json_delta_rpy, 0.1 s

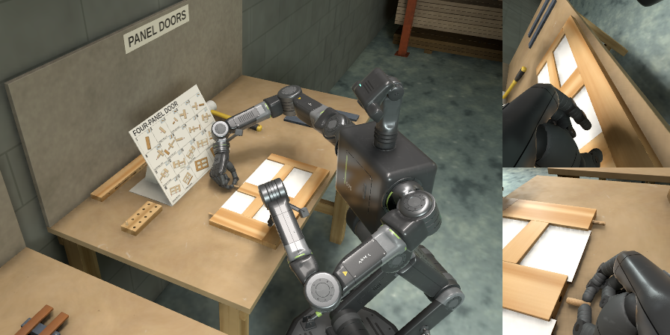R 360 -378 2, -38 44 -81, 76 65 -1, 0, tips 18 36 106, 19 54 108, 6 45 64, -11 42 57, -22 41 52. L 311 -95 67, 19 -19 -96, 71 71 0, 14, tips 15 -26 124, 15 -68 125, 6 -43 74, -10 -40 66, -22 -39 60. Base. Camera 774 1025 1100, -27 -78 -57, -95 32 1

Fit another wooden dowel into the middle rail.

{"right": {"position": {"x": -0.8, "y": 1.3, "z": -0.5}, "rotation": {"roll": 0.2, "pitch": -0.3, "yaw": 0.3}}}
